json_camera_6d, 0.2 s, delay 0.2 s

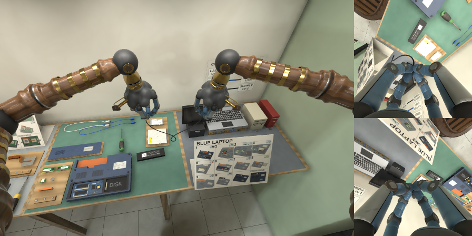R 132 -22 773, -12 58 81, -99 -8 -10, 3, tips 0 -10 176, 12 -1 177, 3 12 177, -13 -2 179. L -137 -21 773, 12 58 81, -99 7 10, 7, tips 0 13 177, 11 0 177, 1 -14 178, -13 2 178. Base. Camera 952, 0 -68 -73
{"right": {"position": [0.132, -0.022, 0.773], "rotation": [-0.007, 0.813, -0.582, -0.992, -0.079, -0.097], "gripper": 0.003, "thumb": [0.000, -0.010, 0.176], "index": [0.012, -0.001, 0.177], "middle": [0.003, 0.012, 0.177], "ring": [-0.013, -0.002, 0.179]}, "left": {"position": [-0.137, -0.021, 0.773], "rotation": [0.004, 0.812, -0.583, -0.993, 0.073, 0.095], "gripper": 0.007, "thumb": [0.000, 0.013, 0.177], "index": [0.011, 0.000, 0.177], "middle": [0.001, -0.014, 0.178], "ring": [-0.013, 0.002, 0.178]}, "base": [0.000, 0.000, 0.000]}

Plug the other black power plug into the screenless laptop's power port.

{"right": {"position": [0.132, -0.022, 0.774], "rotation": [-0.006, 0.811, -0.585, -0.992, -0.077, -0.096], "gripper": 0.000, "thumb": [0.000, -0.007, 0.174], "index": [0.004, 0.000, 0.173], "middle": [0.000, 0.005, 0.173], "ring": [-0.004, 0.000, 0.173]}, "left": {"position": [-0.137, -0.022, 0.774], "rotation": [0.006, 0.814, -0.581, -0.993, 0.075, 0.096], "gripper": 0.000, "thumb": [0.000, 0.012, 0.178], "index": [0.011, 0.000, 0.177], "middle": [0.000, -0.011, 0.177], "ring": [-0.010, 0.000, 0.177]}, "base": [0.000, 0.000, 0.000]}
